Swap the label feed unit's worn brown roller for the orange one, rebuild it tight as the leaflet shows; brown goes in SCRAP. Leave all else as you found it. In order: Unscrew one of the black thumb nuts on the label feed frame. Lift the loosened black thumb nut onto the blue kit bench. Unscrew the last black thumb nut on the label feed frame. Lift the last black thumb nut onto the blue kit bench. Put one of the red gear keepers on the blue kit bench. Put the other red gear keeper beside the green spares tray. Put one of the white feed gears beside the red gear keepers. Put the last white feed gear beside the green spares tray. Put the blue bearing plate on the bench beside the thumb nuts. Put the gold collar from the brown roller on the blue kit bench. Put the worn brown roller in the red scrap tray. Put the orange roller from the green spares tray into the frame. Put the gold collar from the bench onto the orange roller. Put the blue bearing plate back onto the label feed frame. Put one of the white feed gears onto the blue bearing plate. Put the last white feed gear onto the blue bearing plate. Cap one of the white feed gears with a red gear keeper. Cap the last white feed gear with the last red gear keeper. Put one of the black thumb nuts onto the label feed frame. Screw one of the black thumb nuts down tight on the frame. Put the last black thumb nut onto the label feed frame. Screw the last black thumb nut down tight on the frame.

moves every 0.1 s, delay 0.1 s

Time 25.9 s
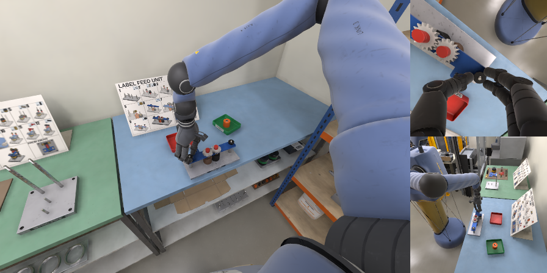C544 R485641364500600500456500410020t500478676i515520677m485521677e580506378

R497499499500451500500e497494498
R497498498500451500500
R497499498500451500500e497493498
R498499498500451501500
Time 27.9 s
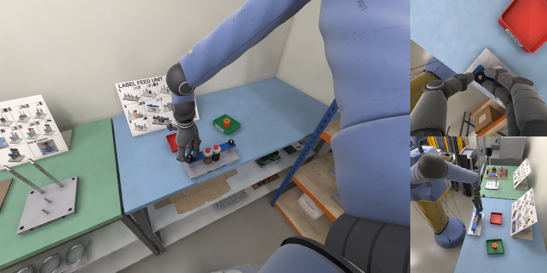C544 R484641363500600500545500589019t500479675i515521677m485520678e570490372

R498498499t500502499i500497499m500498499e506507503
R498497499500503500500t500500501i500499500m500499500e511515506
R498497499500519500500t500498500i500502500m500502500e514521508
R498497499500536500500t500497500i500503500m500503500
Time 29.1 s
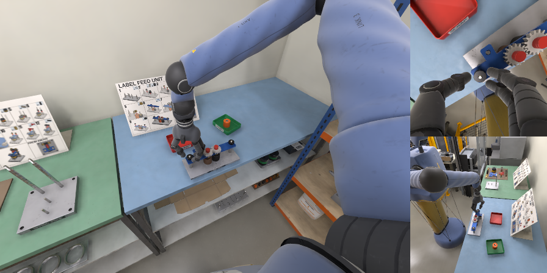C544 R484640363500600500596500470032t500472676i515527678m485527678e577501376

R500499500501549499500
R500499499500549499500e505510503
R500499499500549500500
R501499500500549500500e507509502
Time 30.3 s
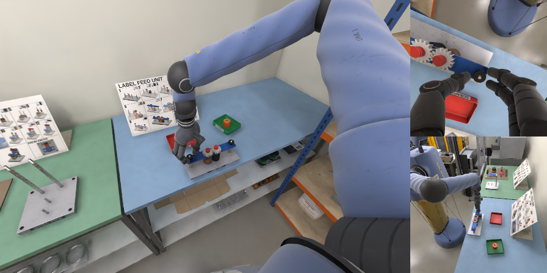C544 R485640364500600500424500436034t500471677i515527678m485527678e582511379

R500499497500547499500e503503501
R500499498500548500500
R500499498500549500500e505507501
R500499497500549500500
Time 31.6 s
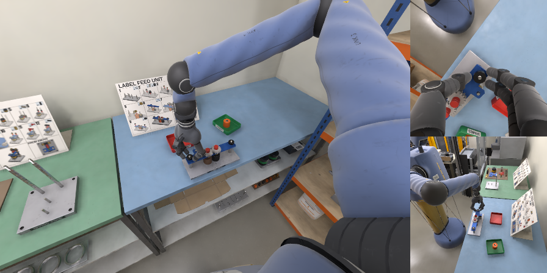C544 R485641363500600500412500547028t500475677i515525678m485524678e583515380

R500500499t500502499i500498499m500498499
R500500499501497500500t500505498i500497499m500497499
R500500499501480500500t500506497i500496498m500495498e500497499
R499500499500462500500
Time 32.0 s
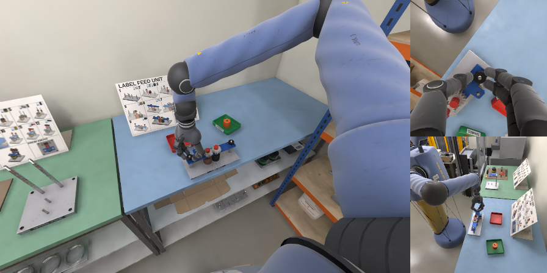C544 R485641363500600500411500545022t500477676i515521678m485522678e583515380

R499499499500452500500t500506498m500495498e498493498
R499499500500451500500t500507498i500495499
R499498500500451500500i500496499
R499499500500451500500e499494498
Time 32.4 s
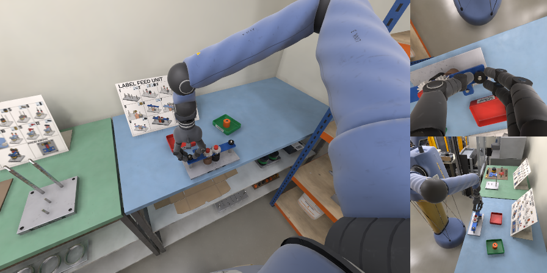C544 R485642363500600500401500485020t500478676i515520677m485521677e582512379

R498499500500451500500
R498498500500451500500
R498498500500451500500e498494498
R498499499500450500500
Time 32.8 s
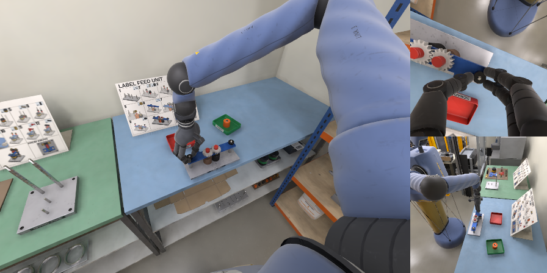C544 R485641364500600500435500424020t500478676i515520677m485521677e581509379

R497499499500450500500e496492498
R497499499500451501500
R498498498500451501500
R498498498500451501500e499494498
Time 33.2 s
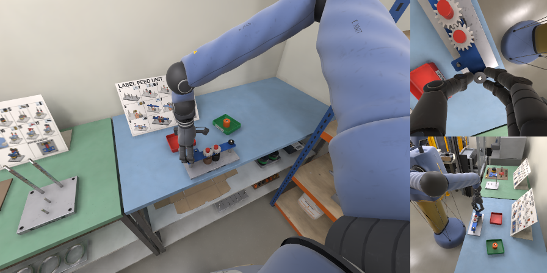C544 R485641364500600500501500400020t500479676i515520677m485521677e579505378

R497499498500451500500
R497498498501451500500e495492498
R498499497500451500500
R498498497500450501500e498493497
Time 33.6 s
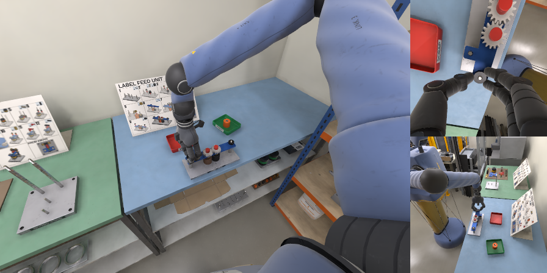C544 R484641364501600500566500425020t500479676i515521677m485521677e576502377

R498498497500450501500
R499499497500451500500e497494498
R499499497500451500500
R499498497500451500500e498492497
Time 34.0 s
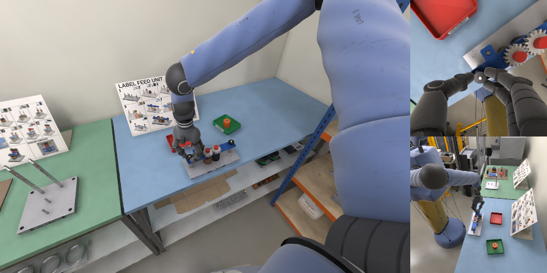C544 R484641363500600500599500487020t500479676i515521678m485521677e574498375

R500498497500451501500t500505498i500494498m500495499
R500499497500451500500e498492497
R500499497500451500500
R500499498500451500500e497492497
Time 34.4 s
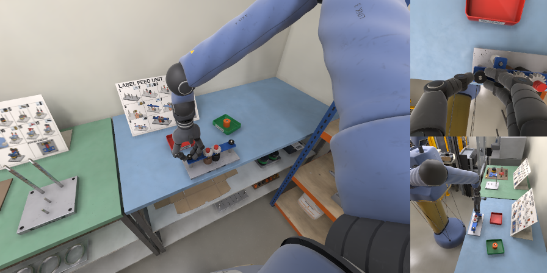C544 R484641363500600500583500555020t500479676i515521677m485521678e573495374

R500499498500463500500
R499498498500482500500
hold
hold
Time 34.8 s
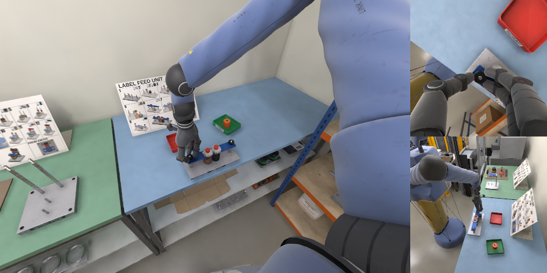C544 R484641363500600501545499589020t500479676i515521677m485521678e571492373

R499498498t500504499i500496499m500496499e506508503
R499497498500503500500t500501500i500499500m500499500e511516506
R499497499500519500500t500499500i500501500m500501500e514522508
R498497499500536500500t500497500i500502500m500502500
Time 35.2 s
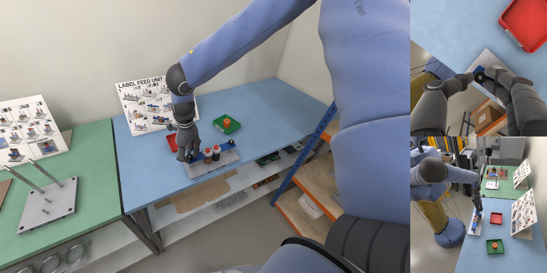C544 R484641362500600500546499589021t500479676i515522678m485522678e573494374

R498498499500545500500t500496500i500503500m500503500e508512504
R498498500500548500500t500496500i500504500m500503500
R499498500500549500500
R500499500500549500500t500498500e505510503
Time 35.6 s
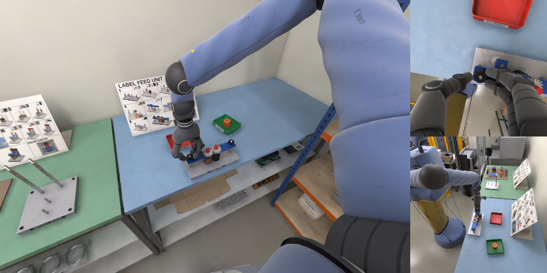C544 R484640363500600500587500548027t500475676i515525678m485525678e576499376

R500500500500549499500t500498500m500501499
R499499500500549499500t500498500i500501500
R499499500501549500500m500501500e505509502
R500498500501549500500t500499500
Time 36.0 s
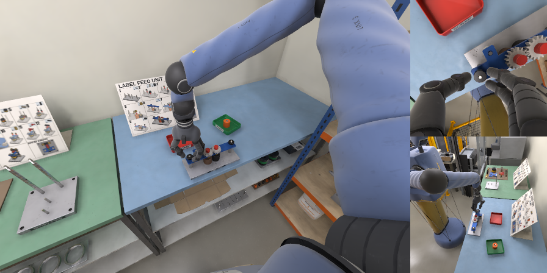C544 R484641363500600499598500479032t500473676i515527678m485526678e578504377

R500498500500549500500
R500499499500549500500e506510503
R500499500500549499500t500499501
R500499499500549499500e504508502
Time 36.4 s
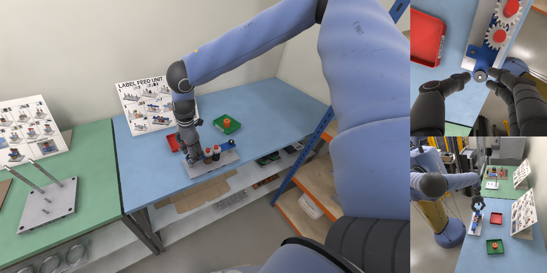C544 R484640364500600500560500420033t500472676i515527678m485527678e580507378

R500499499500550500500
R501499499500550500500e506508501
R501499499500549500500
R501499498500548499500
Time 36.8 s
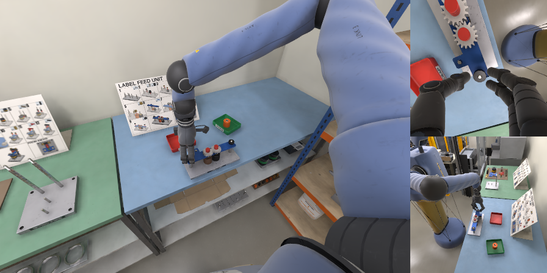C544 R485640364500600500492500400034t500471677i515527678m485527678e581509379

R500499498500547499500e500500500
R500499498500548500500
R500498497500548500500e504502500
R501499497500549500500
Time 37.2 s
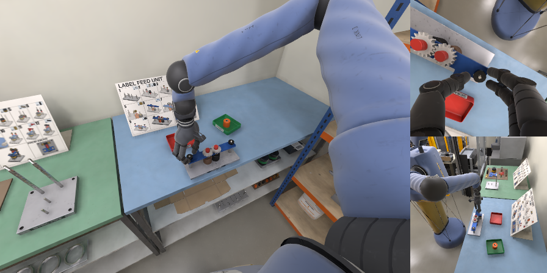C544 R485640364500600500430500429034t500471677i515527678m485527678e582510379

R500499498500549499500
R500499498500549499500e504509502
R499498498500549500500
R499498497501549500500e504507501
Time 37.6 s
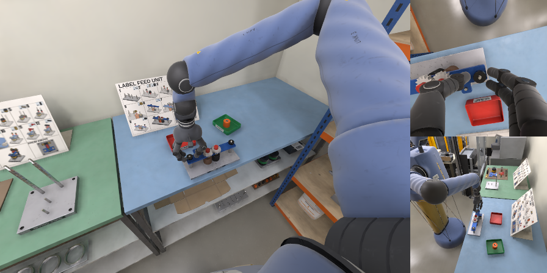C544 R485640363500600500400500492034t500471677i515527678m485527678e583513380

R499499497500542500500
R499499498500523500500
R499499499500507500500
hold
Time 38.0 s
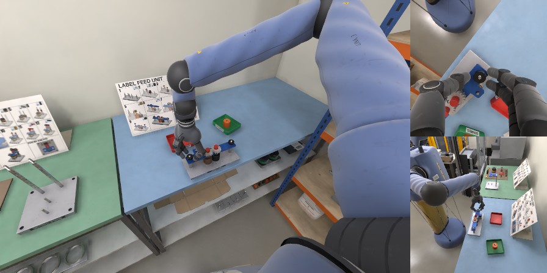C544 R485640363500600500411500546034t500471677i515527678m485527678e584515380

hold
R500500498t500506500i500495500m500495500
hold
Rt500506500m500495500
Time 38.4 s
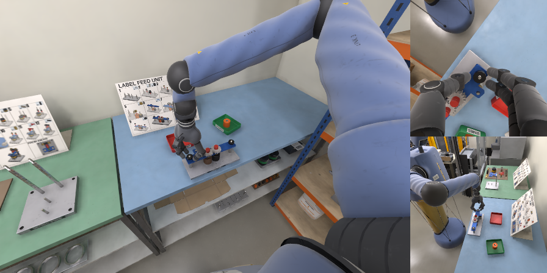C544 R485640363500600500411500546030t500473677i515525678m485526678e584516380

R499500499t500505500i500495500m500495500
Rt500502500i500499500m500499500
R499500499500497500500t500504498i500498499m500497499
R499500499500480500500t500507497i500496499m500495498e500497499
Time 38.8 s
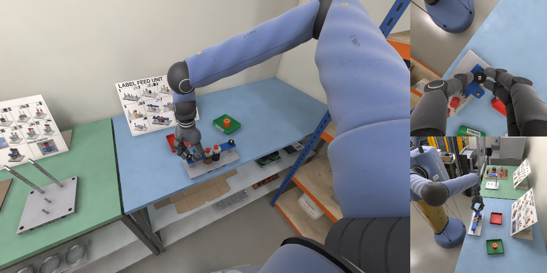C544 R485641363500600500411500546022t500477677i515522678m485522678e584516380

R499500500500462500500
R499499500500453500500t500507498i500496499e500495499
R499499500500451500500
R499499500501451500500e498492498
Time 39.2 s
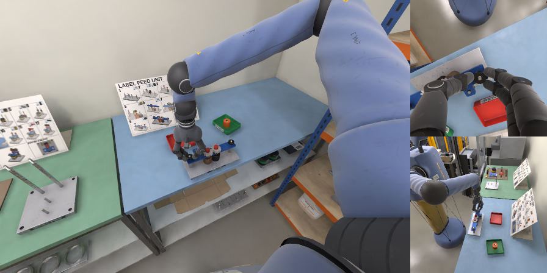C544 R485641363500600500400500494020t500478676i515520678m485521678e583514380

R498499500501451500500
R498498500500450500500
R498499500500450500500e500495499
R498499500500451500500
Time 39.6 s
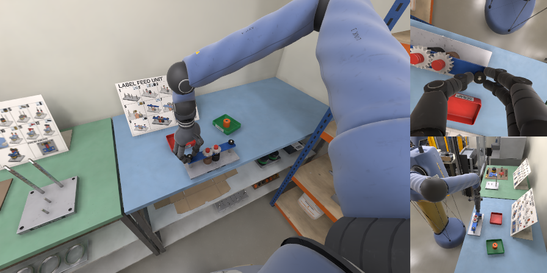C544 R485641364500600500429500430020t500478677i515520678m485521678e581511379

R497498499500451500500e498493498
R497499499500451500500
R497499499500451500500e499495499
R497499499500451500500e498494499
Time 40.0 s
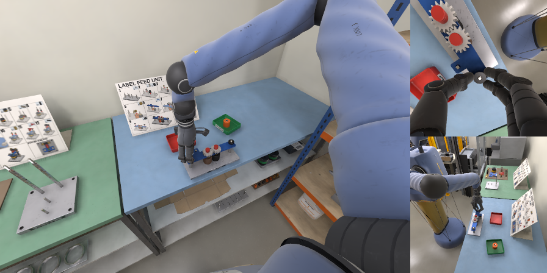C544 R485641364501600500492500400020t500479677i515521678m485521678e580507378

R497499498500451501500
R497499498500451500500e498493498
R498499497500451500500
R497498497500450500500e497492498
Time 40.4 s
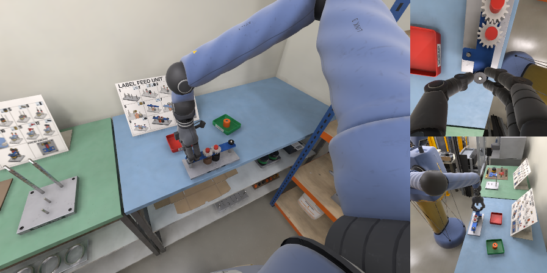C544 R484641364501600500559500420020t500479676i515521678m485521678e578504377

R498499497500450500500
R498499497500451500500e498493498
R499499497500451500500
R499498497500451500500i500494498e499494498
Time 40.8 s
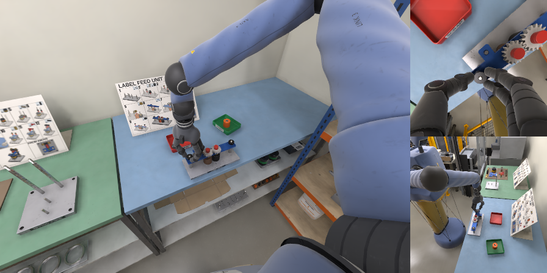C544 R484641363500600500598500478020t500479676i515522678m485521678e576501376

R499499497499451500500e499493498
R500499497499451500500
R500498497500451501500e499492496
R500499497500451501500
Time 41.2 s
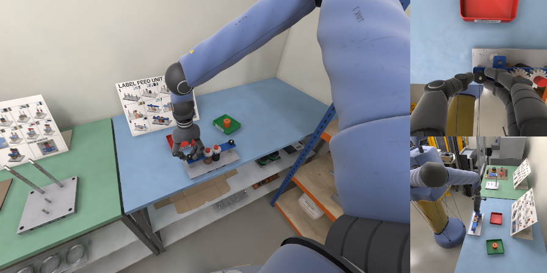C544 R484641363501600500588500548020t500479676i515521678m485522678e574497375

R500499497500451500500
R500499498500463500500
R500499498500482500500
hold
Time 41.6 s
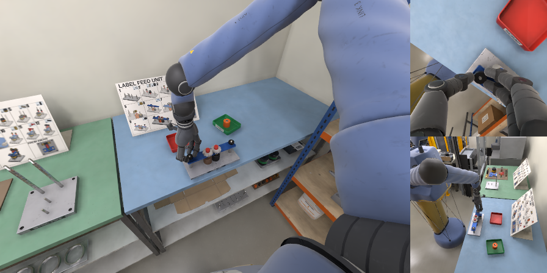C544 R484641363500600500546500589020t500479676i515521678m485522678e573494374

Rt500503499i500497499m500496499
hold
R499498498t500502500i500498500m500498500
R499497498t500501500i500499500m500501500e505507502
R499497499500511500500t500499500i500501500m500502500e512517506
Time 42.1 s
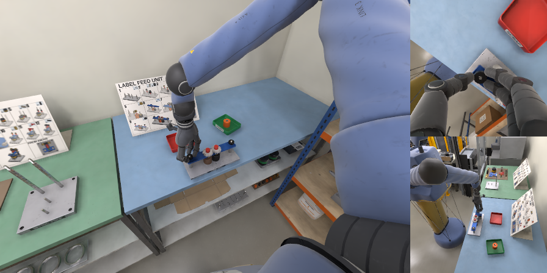C544 R484641362500600500545500589021t500479677i515522678m485522678e573494374

R499498500500529500500t500497499i500502499m500502499
R499498500500542500500t500496499i500504499m500503499
R498498499500547500500t500493500i500505500m500504500
R498499499500548499500i500503500m500503500
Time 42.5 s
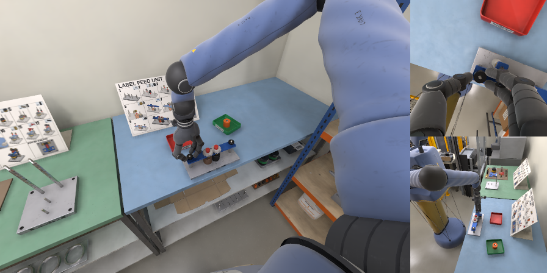C544 R484640363500600500579500561027t500476676i515525677m485525677e576500376

R499499500500549499500i500502501e503509503
R499499500501549500500
R499498500501549500500
R500499500500549500500e505509502
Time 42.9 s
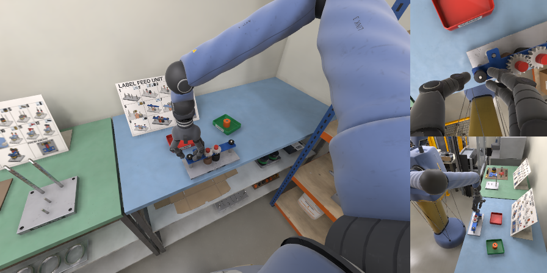C544 R484640363500600500600500495034t500471677i515528678m485527678e578503377

R500499500500549500500
R500499500500549499500
R500499500500549499500e505510503
R500499499500549500500
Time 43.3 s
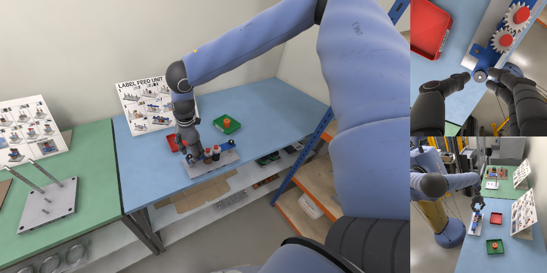C544 R484640364500600500572500431034t500471677i515528678m485527678e579507378

R500499499500549500500e507509502
R501499499500549500500
R500498499500549499500e504507502
R501499499500548499500e502501500
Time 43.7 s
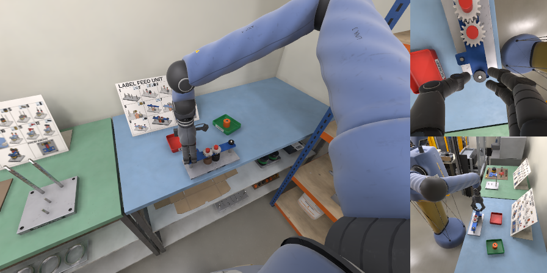C544 R485640364500600500509500400034t500471677i515528678m485527678e581510379

R500499499500548499500e501498499
R500498498500548500500
R500498498501549500500e504506501
R501499498500549500500
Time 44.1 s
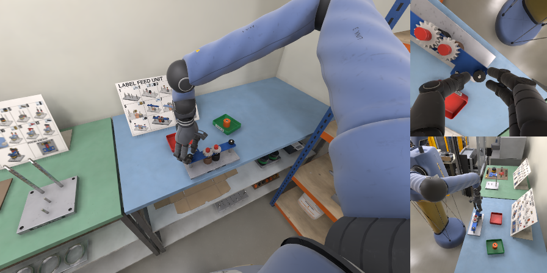C544 R485640364500600500443500418034t500471677i515528678m485527678e582510379

R500499497500549500500
R500499497500549499500e503508502
R500499497500549499500
R499499498500549500500e504507501
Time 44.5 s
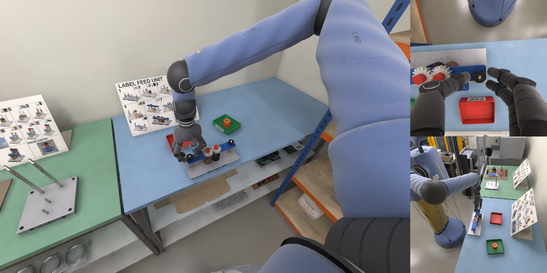C544 R485640363500600500403500476034t500471677i515528678m485527678e583513379

R499499498500549500500
R499498498500547500500
R499499497500531500500
R499499498500513500500e501501500
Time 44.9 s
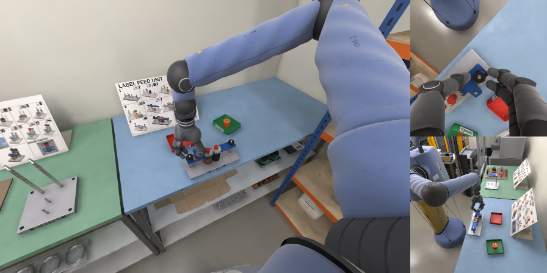C544 R485640363500600500410500543034t500471677i515528678m485527678e584516380

hold
hold
Rt500503500i500496500m500498501
R500500499t500505500i500494500m500496501
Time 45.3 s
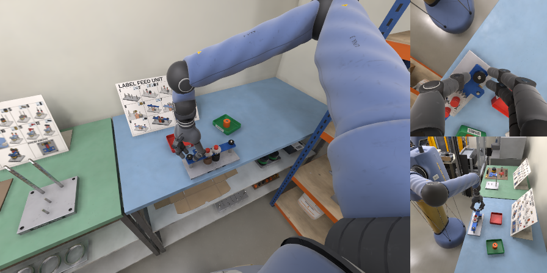C544 R485640363500600500412500547034t500471677i515528678m485527678e584516380

Rm500496500
R500500499t500505500i500494500m500494500
R499500499t500505500m500494500
R499500498501496500500t500502499i500497499m500497499
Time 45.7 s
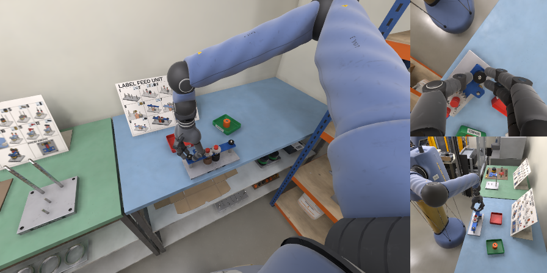C544 R485641363500600500412500547023t500477677i515521678m485522678e584517380

R499500499501480500500t500504498i500496498m500497498
R500500500500462500500t500505498e502498499
R500499500500453500500
R499498500500451500500t500506498i500497499m500497499e500494498
